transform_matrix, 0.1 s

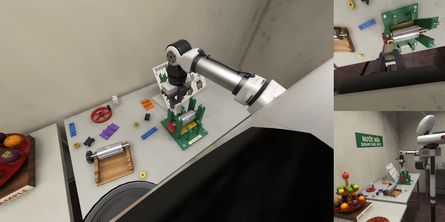R 539 -297 257, -1 0 -100, 0 -100 0, 27. Base. Head -34 49. Camera 235 -44 659, 55 -37 -75, -56 -83 0
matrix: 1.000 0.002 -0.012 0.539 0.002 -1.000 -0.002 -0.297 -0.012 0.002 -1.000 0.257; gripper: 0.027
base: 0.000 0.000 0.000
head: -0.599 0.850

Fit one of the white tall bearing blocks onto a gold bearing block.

matrix: 1.000 0.002 0.000 0.540 0.002 -1.000 0.000 -0.299 0.000 0.000 -1.000 0.248; gripper: 0.001
